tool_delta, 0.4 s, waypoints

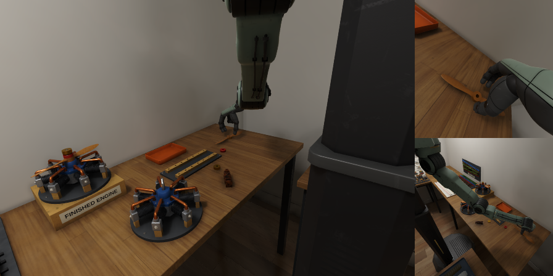R 101 427 1143, 0 100 0, -72 0 69, 56, tips 19 19 149, 31 94 150, 8 94 150, -13 48 80. Base. Camera 475, -2 38 93, 100 5 0

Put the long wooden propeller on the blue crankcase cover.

R500500504500500500496t500505500i500498500m500498500r500500499 B500500500
